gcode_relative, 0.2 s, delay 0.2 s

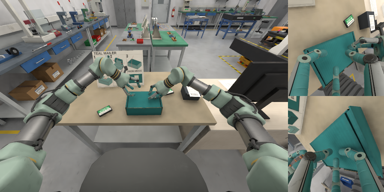R 572 -48 106, 14 58 -81, -86 -33 -38, 21, tips 0 -19 147, 16 8 147, -16 10 147. L 595 61 149, 15 -59 -80, 19 -77 60, 54, tips 0 35 146, 30 -18 147, -30 -17 146. Base. Head 0 45. Camera 107 0 579, 70 0 -71, 0 -100 0

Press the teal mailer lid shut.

T1 G91 G1 X-0.1 Y-3.9 Z14.3 A-0.6 B-1.3 C0.5 S37.3
T1 M100 (thumb) 0.0 -4.0 -0.1
T1 M100 (index) 5.2 3.2 -1.1
T1 M100 (middle) -3.7 1.9 -0.1
T2 G91 G1 X0.0 Y0.0 Z0.0 A0.0 B0.0 C0.0 S33.6
T2 M100 (thumb) 0.0 -11.8 0.1
T2 M100 (index) -11.1 6.4 0.1
T2 M100 (middle) 10.1 6.5 0.1
